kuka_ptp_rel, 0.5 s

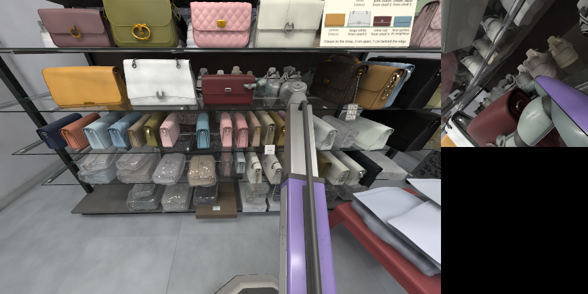R joints 15 119 257 80 -72 28, 781 32 973, -2 100 -1, 100 2 4, 64, tips 14 4 123, 21 85 123, 4 82 123, -13 82 119, -28 86 105. Torso joints 102. Base. Head -2 33. Camera 45 168 1102, 84 -3 -55, -3 -100 0

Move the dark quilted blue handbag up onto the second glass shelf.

PTP_REL {A1 0.20, A2 0.02, A3 0.6, A4 -0.11, A5 -0.30, A6 -0.07}
GRIP(81.5)
SET_thumb({thumb_x 0.7, thumb_y -3.1, thumb_z -0.9})
SET_index({index_x 0.1, index_y 8.8, index_z -2.2})
SET_middle({middle_x -0.1, middle_y 10.0, middle_z -0.4})
SET_ring({ring_x -0.1, ring_y 9.8, ring_z 0.1})
SET_little({little_x -0.1, little_y 6.7, little_z -2.4})
